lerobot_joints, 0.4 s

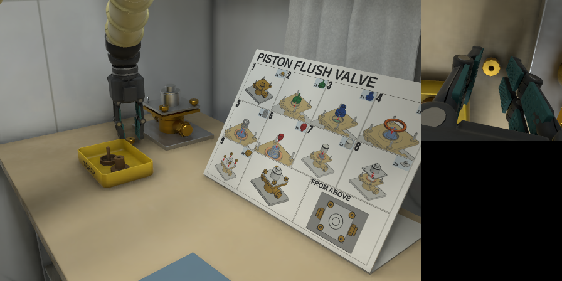R joints 106 -2 57 82 -67 -61 -5, 729 226 36, 0 0 -100, 98 -21 0, 34. Torso joints 596. Camera 332 -757 437, 51 77 -38, 83 -55 0
{"j1.pos": 106.0, "j2.pos": -1.8, "j3.pos": 57.4, "j4.pos": 82.3, "j5.pos": -66.8, "j6.pos": -60.9, "j7.pos": -4.6, "grip.pos": 31, "t1.pos": 595.8}

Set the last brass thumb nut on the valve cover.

{"j1.pos": 105.3, "j2.pos": -2.2, "j3.pos": 56.5, "j4.pos": 82.1, "j5.pos": -67.1, "j6.pos": -59.9, "j7.pos": -4.5, "grip.pos": 31, "t1.pos": 596.1}
